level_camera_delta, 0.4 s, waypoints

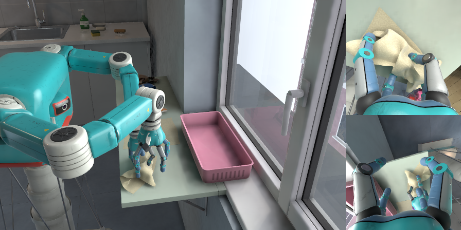R -70 598 821, 0 100 0, -63 0 77, 93, tips 0 -53 123, 53 0 123, 0 53 123, -53 0 123. L -125 735 992, 8 100 -1, 99 -8 -11, 26, tips 0 23 124, 75 0 122, 0 -16 125, -75 0 122. Base. Camera 768, 0 47 88, 100 1 0

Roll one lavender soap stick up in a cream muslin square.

R500500500500500500501t500500500i501500500m500500500r500500500 L500500499500499499486t500480490i500500499m500531480r499500500 B500500500
